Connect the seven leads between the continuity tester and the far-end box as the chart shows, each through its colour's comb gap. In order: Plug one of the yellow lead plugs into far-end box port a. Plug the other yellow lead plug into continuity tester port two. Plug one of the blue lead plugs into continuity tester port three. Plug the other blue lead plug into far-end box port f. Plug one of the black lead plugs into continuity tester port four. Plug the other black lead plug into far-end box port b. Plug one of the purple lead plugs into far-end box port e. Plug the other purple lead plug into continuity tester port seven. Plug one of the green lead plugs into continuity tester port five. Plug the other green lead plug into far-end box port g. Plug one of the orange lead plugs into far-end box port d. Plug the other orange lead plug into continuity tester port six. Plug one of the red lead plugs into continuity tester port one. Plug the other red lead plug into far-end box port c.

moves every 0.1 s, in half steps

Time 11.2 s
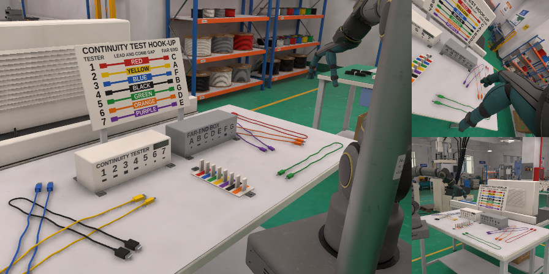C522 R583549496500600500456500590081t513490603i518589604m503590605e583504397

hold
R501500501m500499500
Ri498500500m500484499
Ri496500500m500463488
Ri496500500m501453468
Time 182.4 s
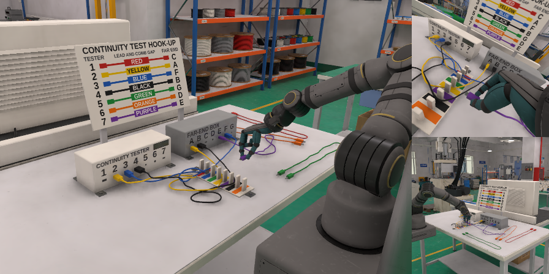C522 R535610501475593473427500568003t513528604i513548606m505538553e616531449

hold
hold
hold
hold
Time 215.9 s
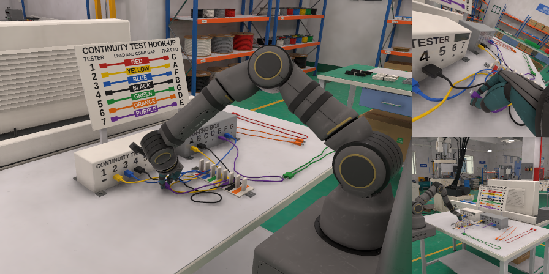C522 R478625478471593522564501577002t514529605i514548606m506538552e538533441

Rt500499500i500501500
Rt501499500i500502500
Rt501499500i500501500
Rt501498500i500502500
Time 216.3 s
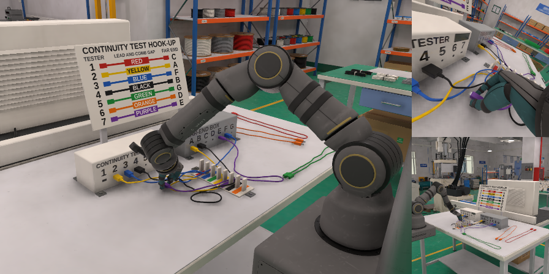C522 R478625478471593522564501577005t513527605i514551606m506538552e538533441

Rt500494499i499507499m500499502
Ri499506499m500499504
Rt499497500m500499507
Ri500501500
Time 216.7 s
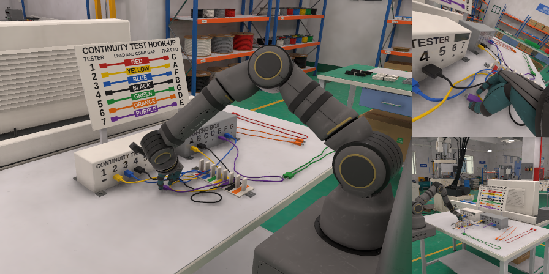C522 R478625478471593522564501577012t513522604i513556605m506537555e538533441

R501494501t499501500m500500503
R503480500m500500502
R507464496t500501500m500500502
R516446488
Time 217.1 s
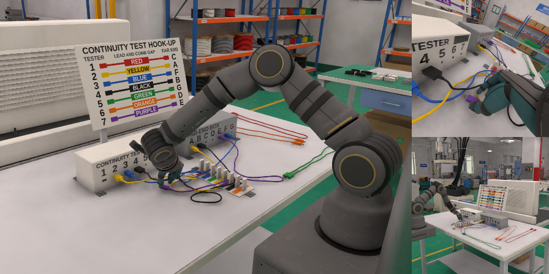C522 R478623478471593522564501577012t513522604i513557605m506536560e539532440

R523440481m500500502
R523446481
R519460485
R512476492
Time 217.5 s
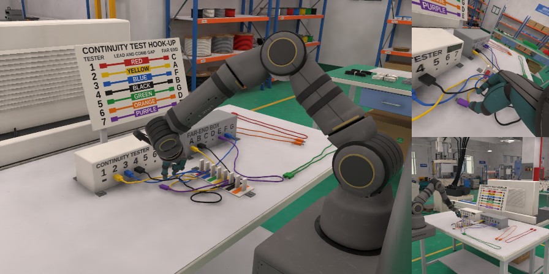C522 R481615475471593522564501577011t513523604i513557605m506536562e544526438

hold
hold
hold
hold
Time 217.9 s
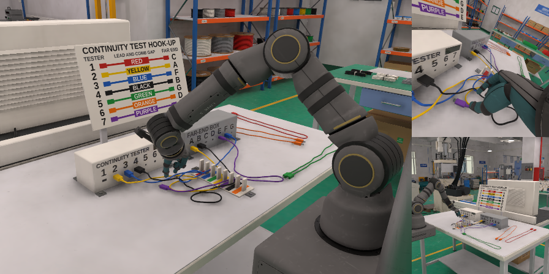C522 R482613474471593522564501577011t513523604i513557605m506536562e544525437

R494508505501496501500i500499500
R488520511504490504500
R477534519507484507500
R472546523508480509500
